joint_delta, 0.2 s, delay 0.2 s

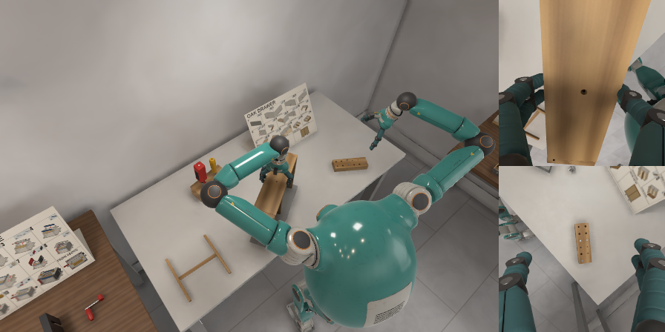R joints 149 107 -113 117 -65 78 -125, 421 -330 338, 28 23 -93, 92 -34 19, 126, tips 0 -75 145, 12 74 147, -12 74 146. L joints 112 68 -69 120 -69 94 -51, 381 146 280, 0 0 -100, -63 -78 0, 88, tips 0 53 146, 12 -51 147, -12 -53 147. Torso joints 451. Base. Camera -283 526 1403, 56 -22 -80, -38 -92 -2

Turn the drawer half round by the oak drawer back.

R500500500500500500500499t500501500i500500500m500500500 L527507463496509481758485t500448486i500542493m500543493
